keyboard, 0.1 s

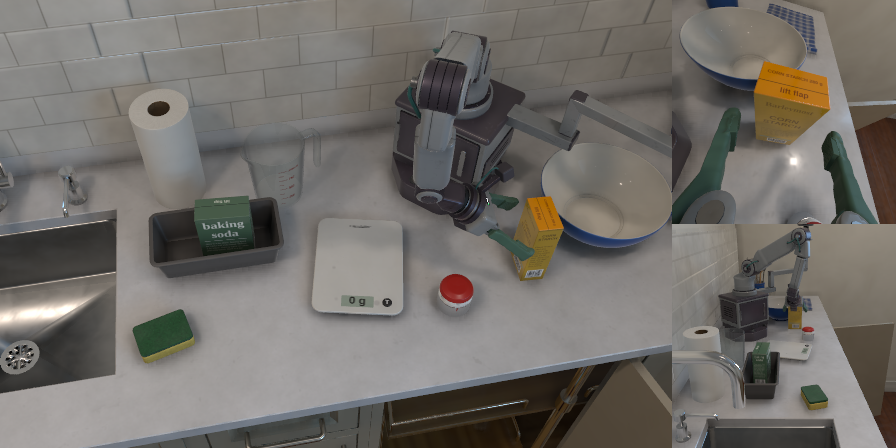R 328 996 774, 79 60 7, 8 0 -100, 100. Camera 1121, 0 79 62, 100 0 0

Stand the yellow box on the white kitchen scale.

> d9 w1
